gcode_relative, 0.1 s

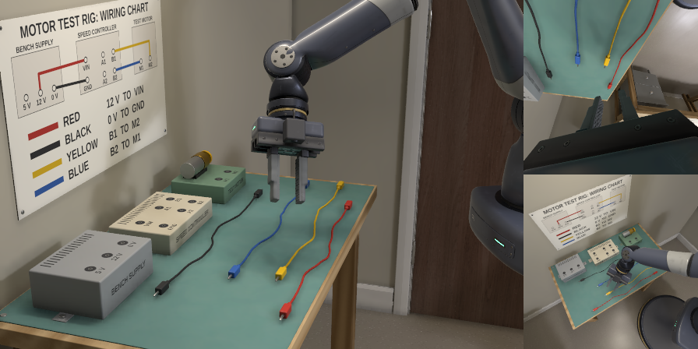R 565 137 133, 8 58 -81, -98 -10 -17, 31. Base. Camera 730 1176 524, -11 -94 -32, -99 12 -1

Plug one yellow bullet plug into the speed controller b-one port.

G91 G1 X5.1 Y3.2 Z-15.7 A2.7 B1.8 C-6.3 S31.2
